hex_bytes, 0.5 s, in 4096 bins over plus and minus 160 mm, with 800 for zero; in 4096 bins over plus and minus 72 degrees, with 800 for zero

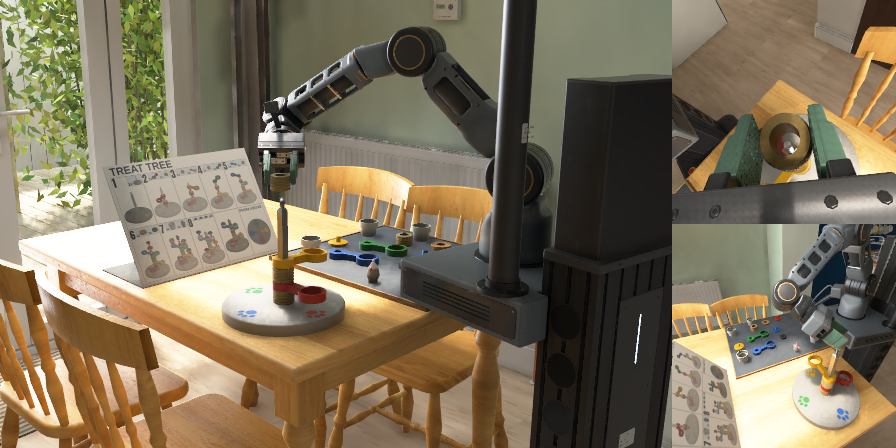R -112 293 1511, 1 49 -87, -100 0 -1, 41. Base. Camera 592, 0 25 97, 100 0 0

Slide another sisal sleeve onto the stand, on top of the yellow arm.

75B7D68A38007F3800AB9800800800
